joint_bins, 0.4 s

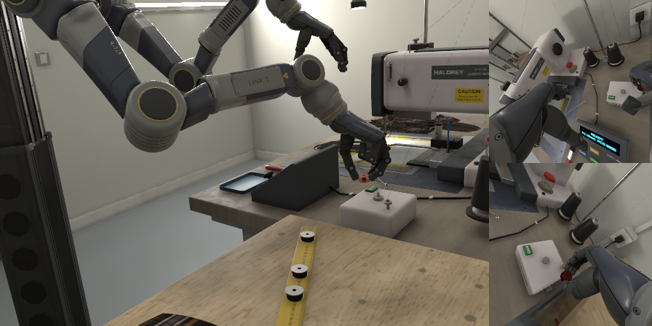R joints 26 44 -58 66 14 -62 38, 639 -181 934, 0 0 -100, 99 -14 0, 18, tips 15 30 124, 24 64 125, 6 63 125, -10 43 56, -22 42 51. L joints -19 52 -7 79 -9 -96 21, 601 23 1133, 0 0 -100, -100 0 0, 96, tips 15 12 123, 21 -106 124, 4 -106 125, -13 -107 122, -28 -104 102. Torso joints 716. Camera 368 -1026 1226, 4 96 -28, 99 -6 -9

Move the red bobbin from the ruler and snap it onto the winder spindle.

88 149 136 77 135 149 136 8 128 128 128 128 128 128 128 128 128 128 128 128 128 128 128 128 128 128 128 128 128 128 255 128 128 128 128 128 128 128 128 128 128 128 128 128 128 128 128
